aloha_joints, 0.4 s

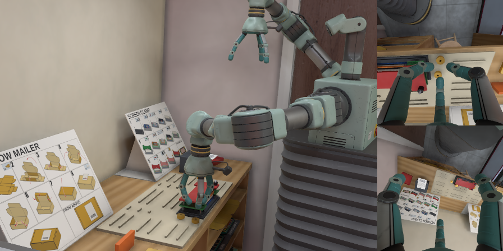R joints 131 9 -81 78 -107 144 113, 381 2 512, 0 0 -100, 0 100 0, 142, tips 0 -82 147, 71 41 147, -71 41 147. L joints 78 83 -91 123 -128 96 142, 341 424 81, 0 0 -100, -65 76 0, 31, tips 0 23 146, 20 -11 147, -20 -12 147. Torso joints 413. Base. Camera -282 1517 577, 51 -84 -20, -85 -53 6
[1.363, 1.455, -1.588, 2.151, -2.230, 1.674, 2.481, 0.21, 0.000, 0.023, 0.146, 0.020, -0.011, 0.147, -0.020, -0.012, 0.147, 2.295, 0.162, -1.408, 1.366, -1.872, 2.508, 1.979, 1.00, 0.000, -0.082, 0.147, 0.071, 0.041, 0.147, -0.071, 0.041, 0.147, 0.413, 0.000, 0.000, 0.000]

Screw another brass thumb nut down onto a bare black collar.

[1.395, 1.434, -1.736, 2.123, -2.236, 1.544, 2.588, 0.22, 0.000, 0.023, 0.146, 0.020, -0.011, 0.147, -0.020, -0.012, 0.147, 2.298, 0.162, -1.409, 1.365, -1.872, 2.510, 1.977, 1.00, 0.000, -0.082, 0.147, 0.071, 0.041, 0.147, -0.071, 0.041, 0.147, 0.412, 0.000, 0.000, 0.000]
